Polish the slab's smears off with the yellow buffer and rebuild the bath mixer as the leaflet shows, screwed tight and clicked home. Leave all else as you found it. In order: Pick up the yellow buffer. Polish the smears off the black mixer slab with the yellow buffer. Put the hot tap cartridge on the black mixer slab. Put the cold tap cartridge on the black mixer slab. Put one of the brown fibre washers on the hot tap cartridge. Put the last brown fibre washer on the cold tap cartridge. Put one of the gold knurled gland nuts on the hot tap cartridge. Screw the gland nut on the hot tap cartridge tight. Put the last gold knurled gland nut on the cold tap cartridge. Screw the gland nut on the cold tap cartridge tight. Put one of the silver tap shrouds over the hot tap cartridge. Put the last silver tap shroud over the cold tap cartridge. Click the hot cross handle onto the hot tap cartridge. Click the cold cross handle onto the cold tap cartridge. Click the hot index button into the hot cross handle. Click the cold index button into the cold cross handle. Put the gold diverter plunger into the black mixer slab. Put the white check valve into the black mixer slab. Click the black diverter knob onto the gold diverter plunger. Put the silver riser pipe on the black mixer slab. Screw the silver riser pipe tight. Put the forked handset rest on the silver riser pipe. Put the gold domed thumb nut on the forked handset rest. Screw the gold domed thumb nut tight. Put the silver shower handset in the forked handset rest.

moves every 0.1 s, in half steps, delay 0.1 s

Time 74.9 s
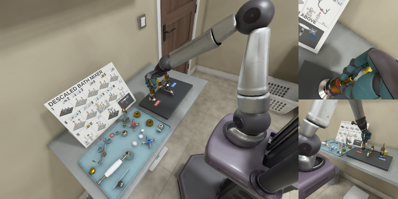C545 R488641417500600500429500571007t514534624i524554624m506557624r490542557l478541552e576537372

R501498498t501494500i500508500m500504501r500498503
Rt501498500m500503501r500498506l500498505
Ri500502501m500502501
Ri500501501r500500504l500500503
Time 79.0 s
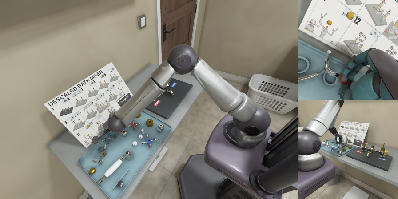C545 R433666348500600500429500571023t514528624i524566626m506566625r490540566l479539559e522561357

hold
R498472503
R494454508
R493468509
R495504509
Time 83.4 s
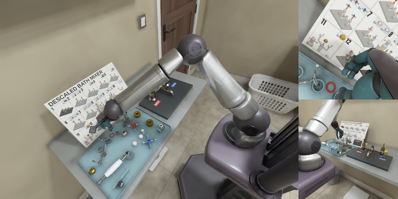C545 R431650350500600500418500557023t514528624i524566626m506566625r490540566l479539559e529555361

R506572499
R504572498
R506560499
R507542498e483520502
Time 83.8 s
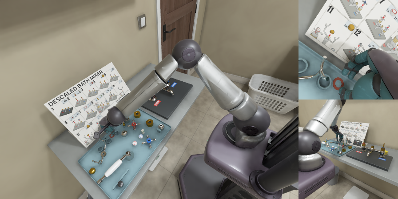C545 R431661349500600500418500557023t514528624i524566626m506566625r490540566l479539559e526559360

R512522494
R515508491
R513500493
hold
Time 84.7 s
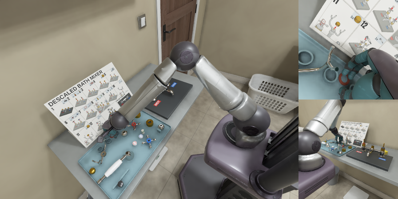C545 R433665348500600500418500557023t514528624i524566626m506566625r490540566l479539559e524560360

R496504505
R498528503
R503530500
R511518496
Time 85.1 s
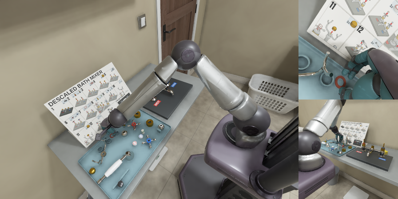C545 R432663349500600500418500557023t514528624i524566626m506566625r490540566l479539559e525560360

R517508491
R513500493
hold
hold
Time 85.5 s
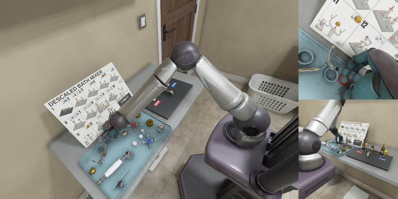C545 R434666348500600500418500557023t514528624i524566626m506566625r490540566l479539559e524560359

hold
R496502505
R491504508
R491504508
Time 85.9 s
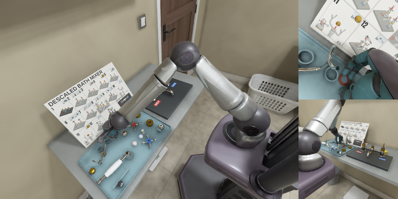C545 R433666348500600500418500557022t514528624i524565625m506566625r490540566l479539559e524560359

Ri499501500
Ri500503500
Ri500503500
Ri500504501
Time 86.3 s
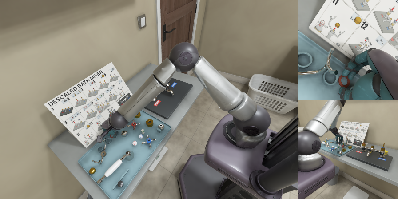C545 R432666349500600500418500557022t514528624i523564625m506565625r490540566l479539559e523561359

Rm500501501
R503502502
R500500503i501500500
Rt501504501i501494500m500497501
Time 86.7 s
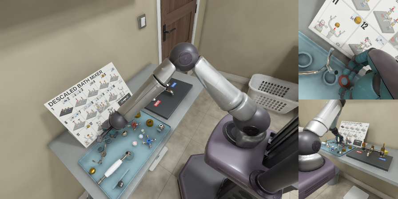C545 R432666349500600500418500557023t514528624i523567626m506565624r490540566l479539559e523561359

Ri500494500m500497501
Rt500505500i500494500m500496501
Rt500506500i500494500m500496501
Rt500506500i500494500m500496501
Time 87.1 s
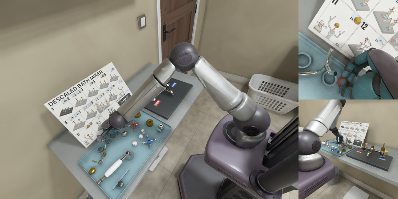C545 R432666349500600500418500557013t515533625i524561626m506559625r490540566l479539559e523561360

Rt500505500i500493500m500496501
Rt500500499i500493499m500501500
Rt500505498i499497499m500499499
Rt501510497i498497498m500497499r500500498l500500498
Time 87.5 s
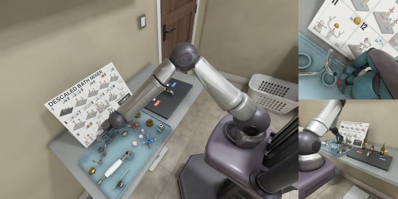C545 R432666349500600500418500557007t515534625i525555626m506556625r490540566l479539559e523561360

Rt501511497i498497498m500497499r500500497
R503498502r500500497l501500497
R503494502r500500497
R503486500r500500497l501501498
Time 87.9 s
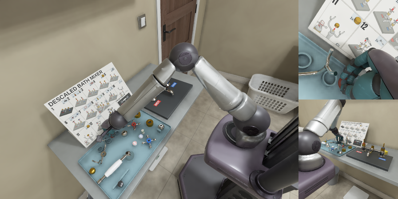C545 R432666349500600500418500557005t513536624i524557626m506554624r490540563l479539557e523561360

R503476500t503507498r500500497l500500498
R503458500t503505499i499495499m500501501r500501498l500501498e515486509
R503434500
R505406504i499495498
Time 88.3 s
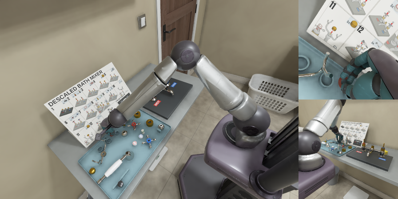C545 R432662349500600500418500557004t513537624i524558627m506554624r490541560l479540554e525560360

R508378509i499496499l500500501
R525370527r500500501e567446514
R547380554t500501501i501497500m500496500r500499507l500499506e584444525
R569410584r500499506
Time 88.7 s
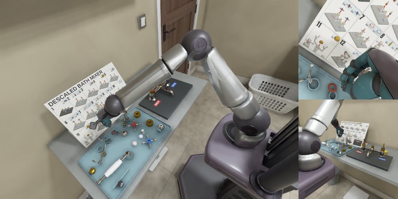C545 R434642352500600500418500557000t515541623i523553625m506554625r490541560l478540555e533552361

R587442606i500499500m500499500
R595468616t500504498i499497499m500498499l501500500
R596482618t501507498i499495499m500497499r500500497l501500497e595466528
R571488585t501506498i499496499
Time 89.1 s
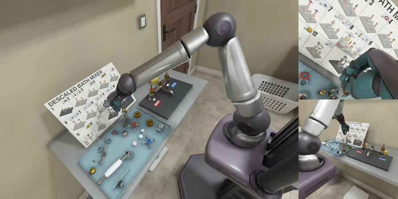C545 R448633369500600500418500557000t515542624i524551625m506552625r490540566l479539559e550543366

Rt500503499i499498499m500499499r500500497
Rt500504499i499498499m500498499r500501498l500500498
Rr500501498
R502498501l500501498
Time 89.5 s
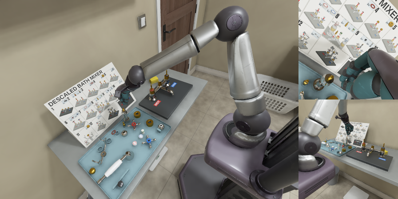C545 R454632377500600500418500557000t515542624i524551625m507551625r490540562l479539556e558540368

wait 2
R503498500t502504499i500499500
Rt516509497i504518503m500507503r500500502
Rt537522488i509549500m501537508r499500524l501498508
Rt544535474i504575483m500573498r495529555l497506534
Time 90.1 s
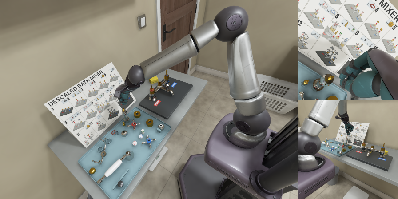C545 R454631377500600500418500557000t525547623i526562628m507556627r491540563l479540555e558540368

Rt530542463i502569470m498583479r491582547l487540548
Rt506541460i496539476m496558474r493601510l479580522
Rt494527473i496514488m497524483r497568486l483573496
Rt496511489i496504496m499508492l493536486
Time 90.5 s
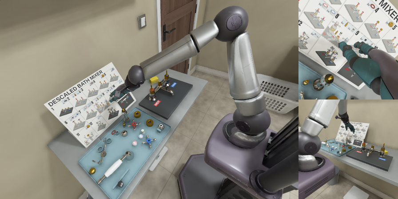C545 R454631377500600500418500557031t564596580i529638603m505645611r482629611l461599602e558540368

Rt497498503i494488511m499492506r500503496l499507494
Rt496483512i490457525m499450518r502470515l501489508
Rt485469513i491426525m500408498r505421507l509452512
Rt474458505i496427511m502415463r507408468l517426487
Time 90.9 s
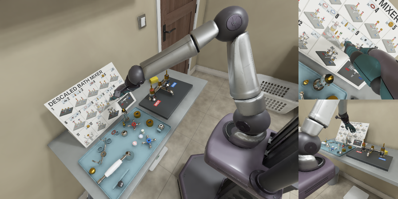C545 R454631377500600500418500557006t555592585i519612621m503613625r484619615l460609596e558540368

Rt470459496i500455500m503452450r505439451l515440462
Rt479472493r503481459l513474462
Rt489486497i500496499
Rt495496496m500499497r500500494l501499494
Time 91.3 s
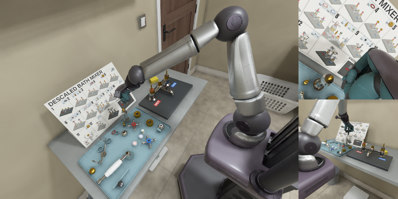C545 R454631377500600500418500557000t525547583i517553626m506544576r490540570l477539565e558540368

R496498495t498498498i500495499l500500496
R482494478500502500500
R462494455500504500500
R440504431500508500500
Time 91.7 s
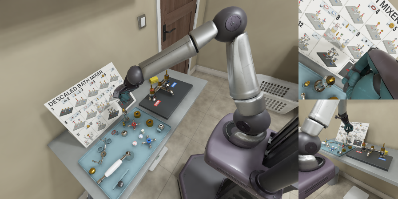C545 R452631376500600500418500557000t522544581i517548624m506543575r490540566l478538560e557540368

R430524418500510500500
R430556420500510500500e406546480
R438584427500508500500e402554482
R447600438500506503500e407560483
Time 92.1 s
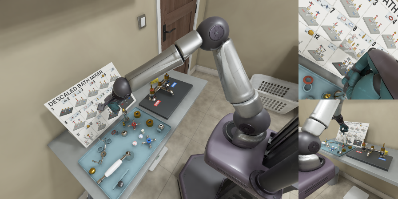C545 R441637363501600500421501562000t522544581i517548624m506543575r490540566l478538560e545545365

R458600450500506503500
R473588466
R488566483
R498538493
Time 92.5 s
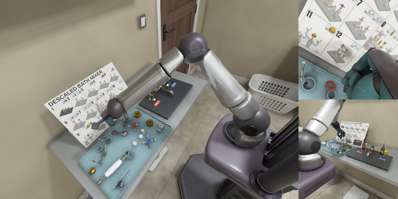C545 R433653355500600500423500564000t522544581i517548624m506543575r490540566l478538560e530555362

R503516500
hold
hold
hold
R503520500
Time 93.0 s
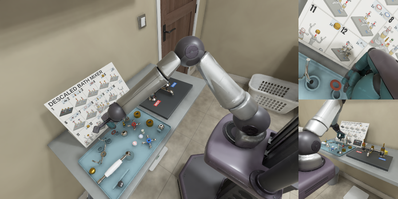C545 R433657354500600500423500564000t522544581i517548624m506543575r490540566l478538560e528557361

R503538500
R504546498
R504536498
R503526500
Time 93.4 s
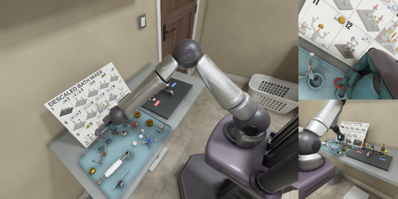C545 R433662354500600500423500564000t522544581i517548624m506543575r490540566l478538560e526559361

R504520501
R503514500
hold
hold
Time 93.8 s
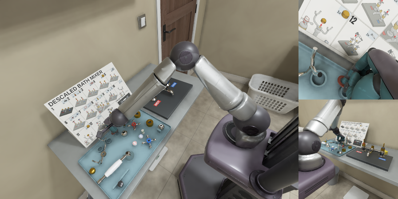C545 R433666354500600500423500564000t522544581i517548624m506543575r490540566l478538560e524560360

R502498501
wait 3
R497498498
R492500494
R487500490
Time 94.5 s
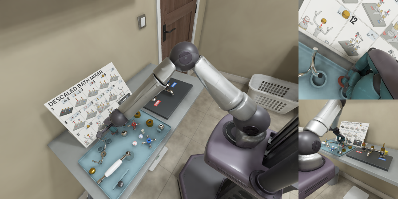C545 R433666354500600500423500564000t522544581i517548624m506543575r490540566l478538560e524561360

R487500487e489516501
R491500485
R495500484
R502500484i500498500
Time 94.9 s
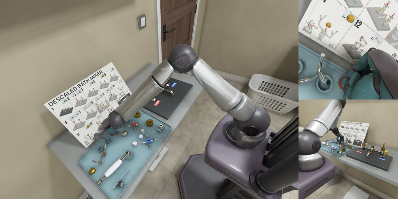C545 R431666352500600500423500564000t522544581i517548624m506543575r490540566l478538560e522563360

R507500485
R510500490i500499500
Ri500502501
hold
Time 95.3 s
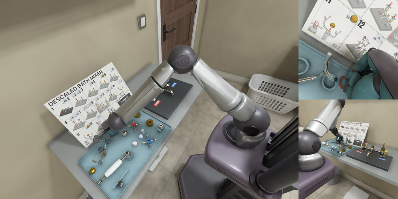C545 R431667350500600500423500564000t522544581i517546624m506543575r490540566l478538560e522563359

hold
hold
R509498495
R517498491i499502501
R524498486
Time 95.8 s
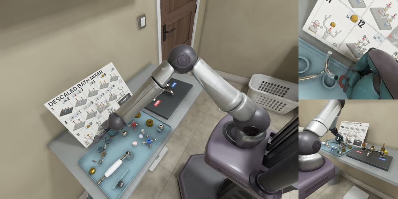C545 R432667349500600500423500564000t522544581i518547624m506543575r490540566l478538560e522562359

R527500485
R529500482
R528500481i500499500
R529500479
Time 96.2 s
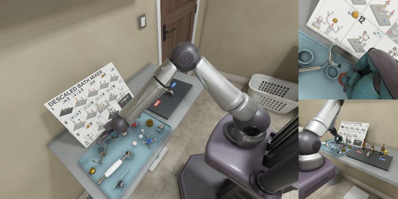C545 R436666346499600500423500564000t522544581i517550625m506543575r490540566l478538560e524560357

R530500478
R531500476i500499500
R531500476
R531500476
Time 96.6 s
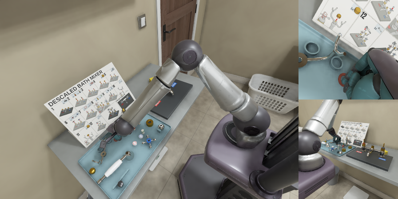C545 R440666343499600500423500564000t522544581i517548625m506543575r490540566l478538560e525557355

R530496478
R522484484i500499500e510488500
R513466493
R506448499
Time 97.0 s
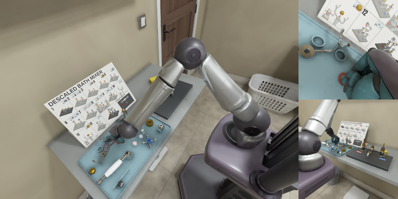C545 R445665339500600500423500564000t522544581i517548625m506543575r490540566l478538560e527555353

R504440501
R503454500
hold
hold
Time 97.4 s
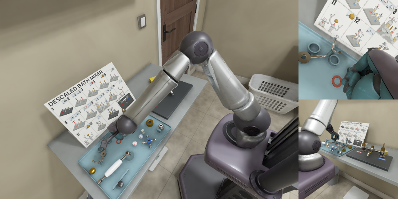C545 R445657339499600500423500564000t522544581i517547624m506543575r490540566l478538560e531551354

hold
hold
Ri500502501
Rt500502505i499508502m500500504
Rt497492529i499527505m500503520
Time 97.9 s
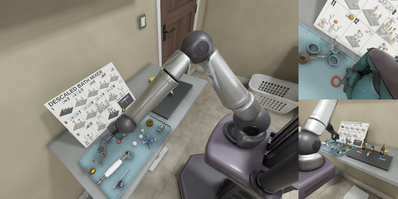C545 R445657339500600500423500564000t522544581i517548625m506543575r490540566l478538560e531550354

Rt495467542i501545502m499523541
Rt494449534i506545499m500555544l501501500
Rt497456514i505526497m500552527
Rt499473500i505513498m502534508
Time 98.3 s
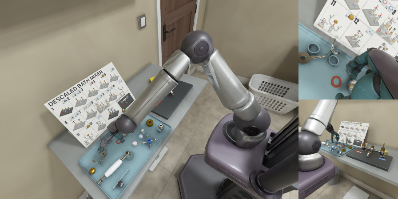C545 R445657339500600500423500564067t516505625i520594628m505580624r490540566l478539560e531550354

Ri503509498m501516500
hold
Rm500505499
R500490500500498500500t499514501i500489501m500489500
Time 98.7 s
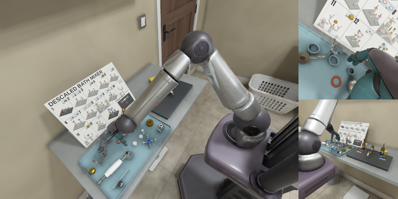C545 R445657339500600500423500564096t516489623i524605624m506605626r490540566l478539560e531550354

R495478504500492500500t499515501i500485501
R491466505500488500500t500513500i500487500m500488500
R491460505500486500500t500510500i500489500m500489500
R492466504500488500500t500513500i500488500m500488500
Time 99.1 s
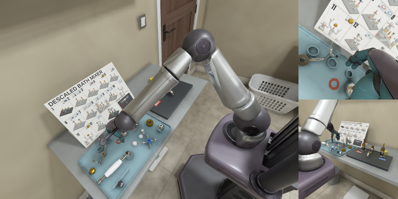C545 R444653340500600500420500561072t515504624i524589625m506592626r490540566l478539560e533550355

R498478503t500514500i500488500m500488500
Rt500511500i500488500m500488500
Rt500509500i500488500m500488500
Rt500509500i500493500m500488500
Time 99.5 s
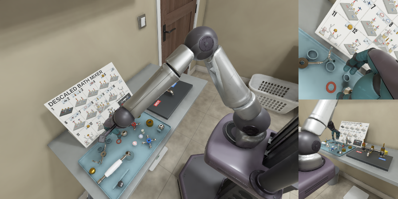C545 R443650340500600500418500557041t515519625i524574626m506576626r490540566l478539560e535548356

Rt500504500i500494500m500494500
Rt500504500m500495500
R502502501t500501499m500498499
R502522501t500503500
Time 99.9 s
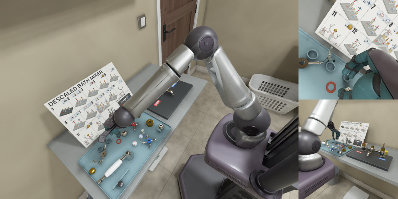C545 R443650340500600500418500557026t515526625i524566626m506567626r490540566l478539560e535548356

R502550501
R503570500e465532503
R503578500
R504564501
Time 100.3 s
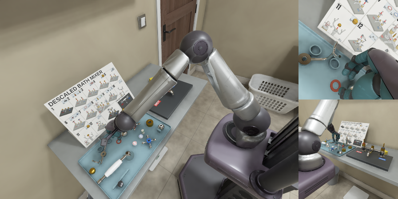C545 R443658340500600500418500557023t515528625i524566626m506566625r490540566l478539560e531551356

R504546501
R503526500
hold
hold
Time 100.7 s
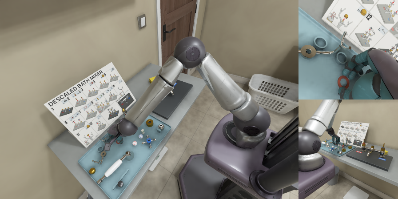C545 R443666340500600500418500557023t515528625i524566626m506566625r490540566l478539560e527555356

hold
Rt500505500i500494500m500496501
hold
Rt500506500i500494500m500495500
Rt500507500i500494500m500494500
